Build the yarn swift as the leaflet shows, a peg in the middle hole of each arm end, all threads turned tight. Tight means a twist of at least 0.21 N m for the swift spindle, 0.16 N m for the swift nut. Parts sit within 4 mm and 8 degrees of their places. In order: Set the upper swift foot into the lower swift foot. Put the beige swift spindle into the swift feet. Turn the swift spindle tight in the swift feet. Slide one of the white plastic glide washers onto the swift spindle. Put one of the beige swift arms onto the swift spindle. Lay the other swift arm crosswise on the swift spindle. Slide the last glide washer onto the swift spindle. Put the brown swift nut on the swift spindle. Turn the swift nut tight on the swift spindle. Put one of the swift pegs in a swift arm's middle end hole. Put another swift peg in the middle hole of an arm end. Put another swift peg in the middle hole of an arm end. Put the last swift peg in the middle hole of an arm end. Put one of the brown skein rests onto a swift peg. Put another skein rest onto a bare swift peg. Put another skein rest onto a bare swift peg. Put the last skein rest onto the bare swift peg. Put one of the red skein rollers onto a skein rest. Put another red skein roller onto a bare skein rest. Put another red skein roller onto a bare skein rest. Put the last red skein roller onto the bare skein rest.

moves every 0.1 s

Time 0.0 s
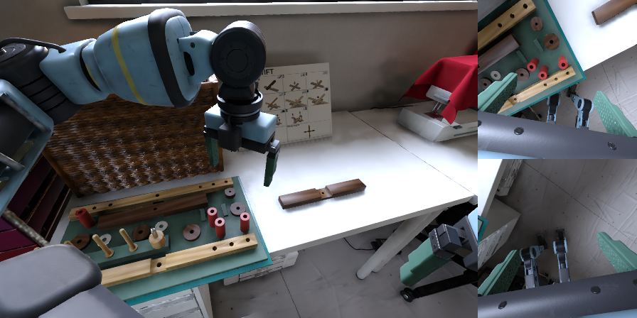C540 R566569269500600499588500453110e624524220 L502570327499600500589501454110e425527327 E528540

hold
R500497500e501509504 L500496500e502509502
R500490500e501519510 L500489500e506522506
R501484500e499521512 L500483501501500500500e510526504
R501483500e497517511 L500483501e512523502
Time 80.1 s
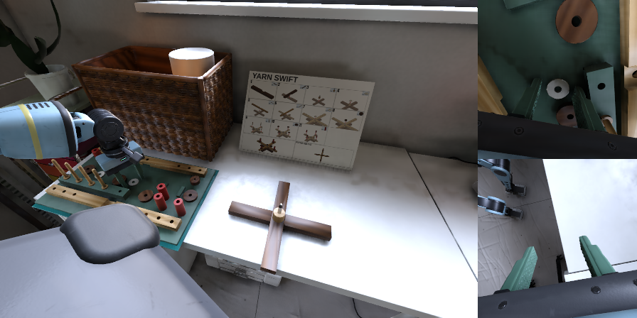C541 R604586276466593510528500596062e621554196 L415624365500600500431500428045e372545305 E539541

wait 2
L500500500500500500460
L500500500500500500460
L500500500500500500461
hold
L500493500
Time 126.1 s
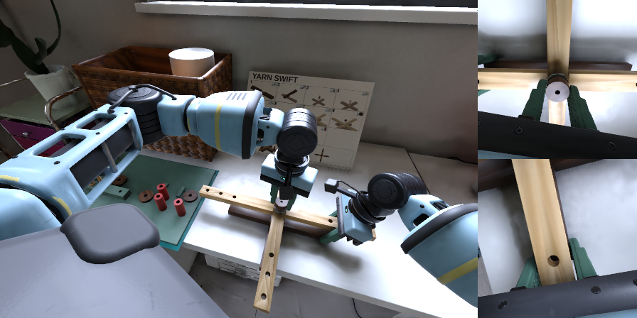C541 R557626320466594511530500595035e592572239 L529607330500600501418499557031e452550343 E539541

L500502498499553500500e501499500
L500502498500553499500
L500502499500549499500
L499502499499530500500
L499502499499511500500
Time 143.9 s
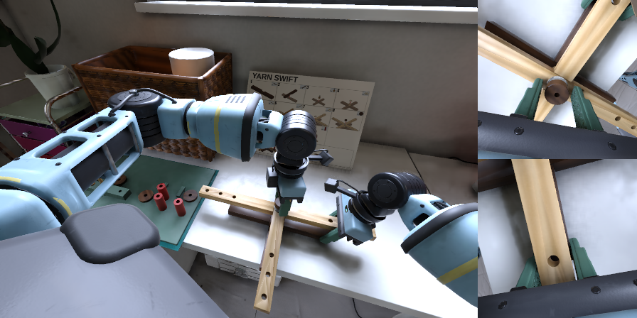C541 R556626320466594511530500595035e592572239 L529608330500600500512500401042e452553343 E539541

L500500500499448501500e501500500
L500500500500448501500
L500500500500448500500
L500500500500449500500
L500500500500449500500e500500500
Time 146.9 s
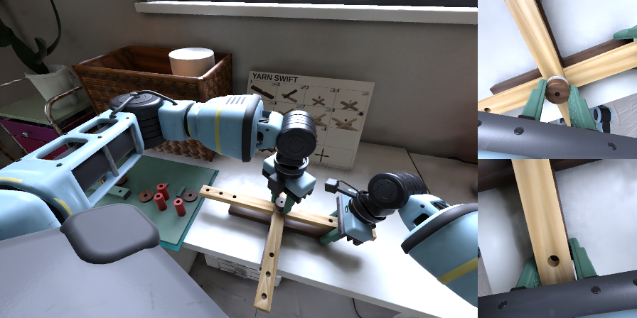C541 R557626320467594511530500595035e592572239 L529608330500600500553500415031e452553342 E539541

L501500500500552499500e501497500
L501500500500552499500
L501500499500551499500
L501500499500551499500e501498500
L501500499500552499500
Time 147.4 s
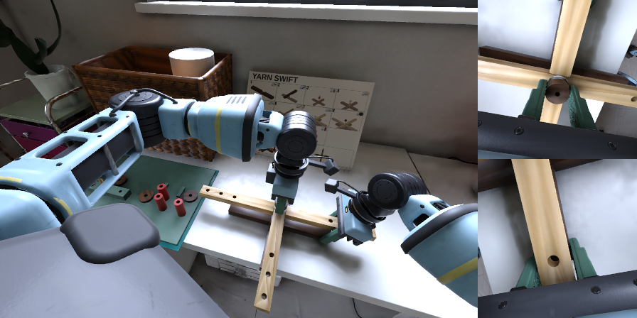C541 R557626320466594511530500595035e592572239 L529608330499600500459500409031e452552343 E539541

L501500499500552499500
L501500499500552499500e499496501
L501500499500552499500
L501500499500552499500
L501500499500552499500
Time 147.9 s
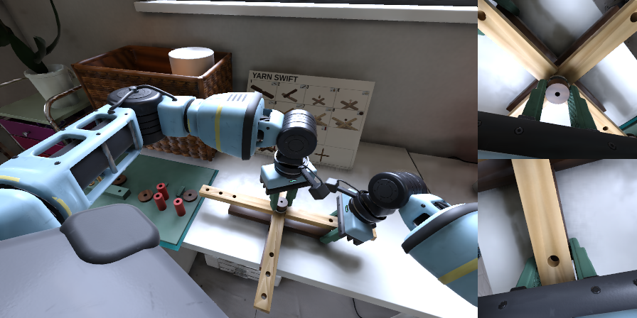C541 R557626320467594511530500595035e592571239 L529608330499600500401499483031e452551343 E539541

L501500498500552499500e500497500
L500501498500552499500
L500501499500552499500
L500501499500551499500
L500501499500552499500e500498500
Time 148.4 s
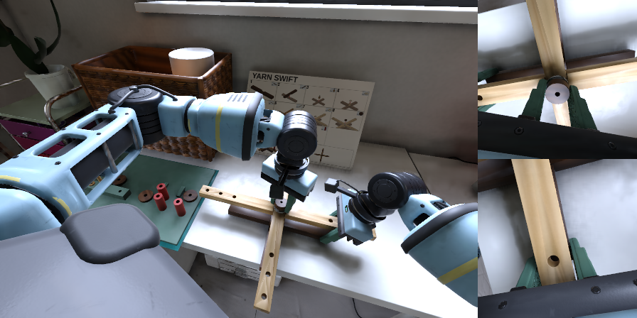C541 R557626320467594511530500595035e592572239 L529608330499600501431499573031e452550343 E539541

L500501499499552499500
L500501499499552499500
L500501499500540499500
L500501499500519500500e501498500
hold
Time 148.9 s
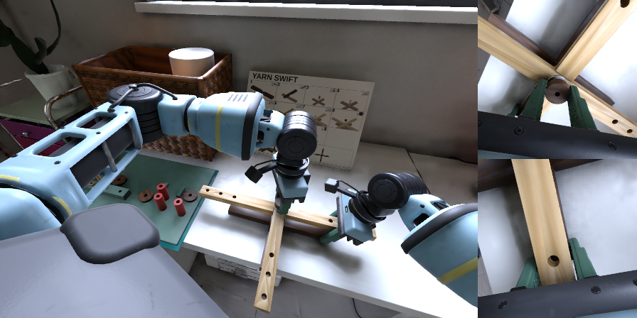C541 R557626320466594511530500595035e592572239 L529608330500600500491499600031e452550343 E539541

hold
L500501499499500500511
hold
hold
hold
L500499500500496500500
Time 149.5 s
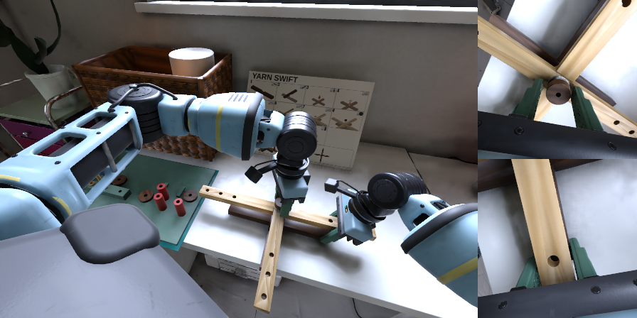C541 R557626320467594511530500595035e592572239 L529608330500600500491500600042e452550343 E539541

L500499500500478500500
L500500500500459500500
L499500501500450500500e499500500
L499500501500448500500
L500500500500448500500
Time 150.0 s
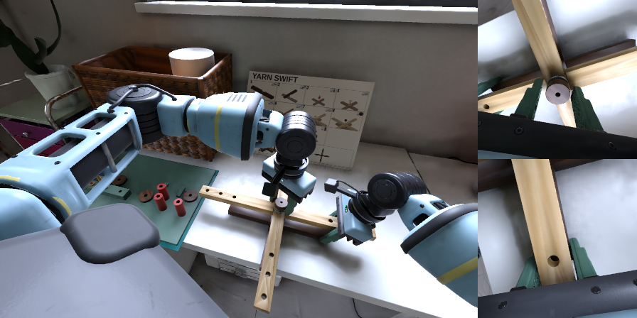C541 R557626320467594511530500595035e592572239 L529608330500600500427500569042e452550343 E539541

L500501500500449501500e501500500
L500500500499448501500
L500499500499449500500
L499500500500448500500
L500500500500448501500e501499500
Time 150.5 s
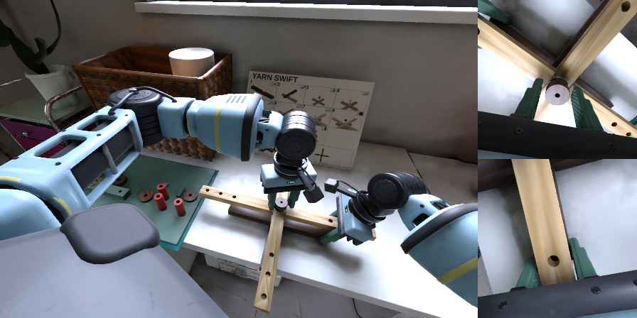C541 R557626320467594511530500595035e592572239 L529608330500600500402500478042e452552343 E539541

L500500500500448501500
L500500500500449500500
L500500500500449500500
L500500500499448500500e500500500
L500500500499448500500
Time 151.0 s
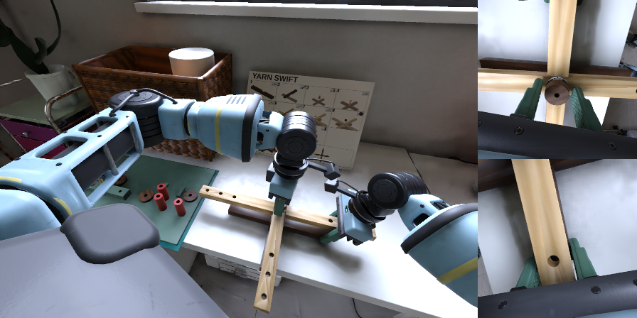C541 R557626320466594511530500595035e592572239 L529608330500600500464500407042e452552343 E539541

L500500500500449500500
L500501500500448501500
L500500500499448501500e501500500
L500500500499449500500
L500499500500452500500
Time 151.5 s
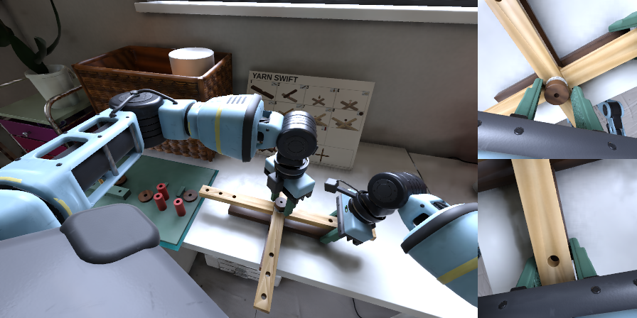C541 R556626320466594511530500595035e592572239 L529608330500600500558500418042e452553342 E539541

L500500500500471500500
L500500500500490500500
hold
hold
L500500500500500500460
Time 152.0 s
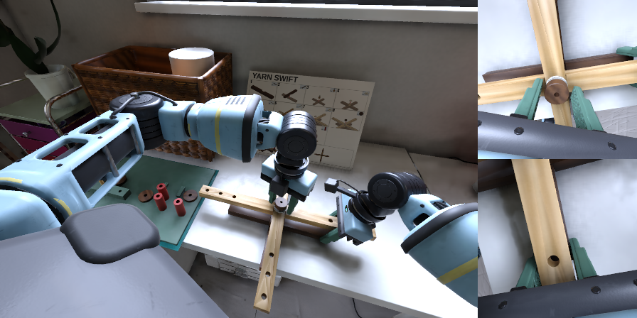C541 R556626320466594511530500595035e592572239 L529608330500600500577500437042e452554342 E539541

L500500500500500500460
L500500500500501500460
hold
L501500500500504500500
L501500500500522500500
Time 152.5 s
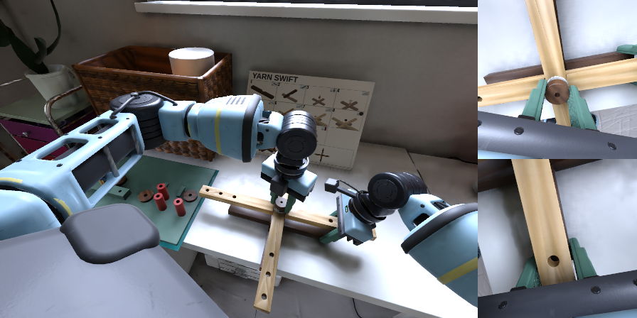C541 R557626320466594511530500595035e592572239 L529608330499600500573500431031e452554342 E539541

L500500500500542499500e501497500
L500500500500551499500
L501500500500553499500
L501501499500553499500e502497500
L501501500501553499500
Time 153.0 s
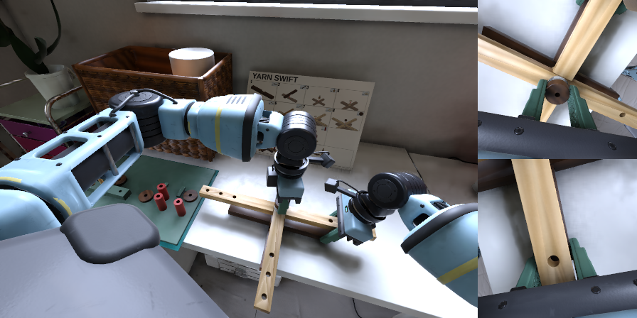C541 R557626320467594511530500595035e592572239 L529608330500600500485500401031e452552343 E539541

L500501500500552499500
L500501500500552499500e500497500
L500501500501553499500
L501501500501553499500
L501501500500553500500
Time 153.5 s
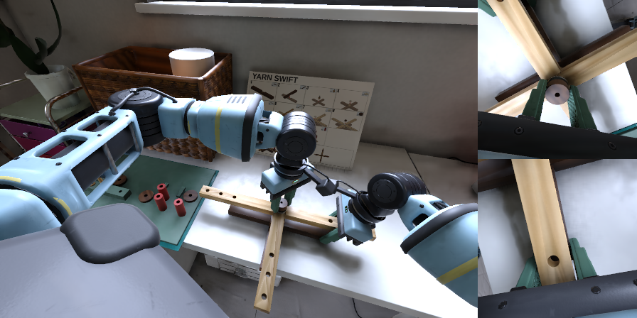C541 R557626320467594511530500595035e592572239 L529608330500600500409499459031e452552343 E539541

L501501500500553499500e501498500
L501501500500553499500
L500501500500553499500
L501501500500553499500e498497501
L501501500500549499500
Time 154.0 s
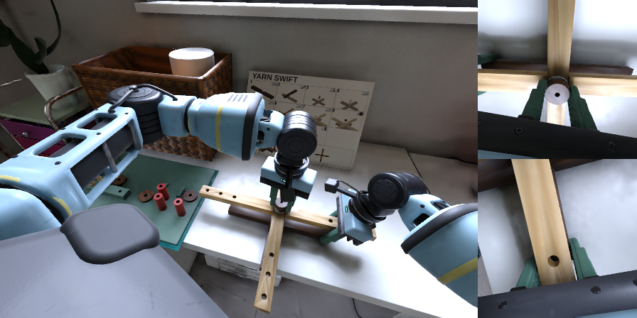C541 R557626320466594511530500595035e592571239 L529608330499600500416500554031e452550343 E539541

L501501499500531499500
L500500499500511499500
hold
hold
L501500500500505500500
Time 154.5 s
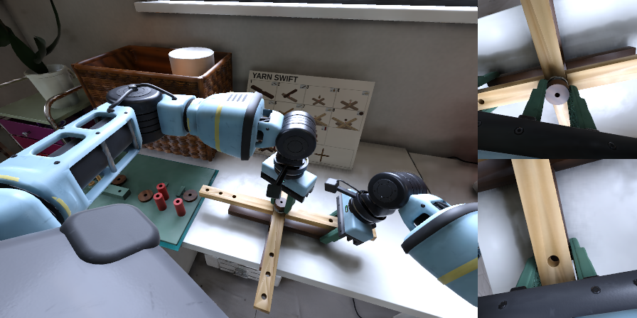C541 R557626320467594511530500595035e592571239 L529608330500600500428500570030e452550343 E539541

L501500500500510500500
L500500499500507499500
L500500499
L500500499500500500500
hold
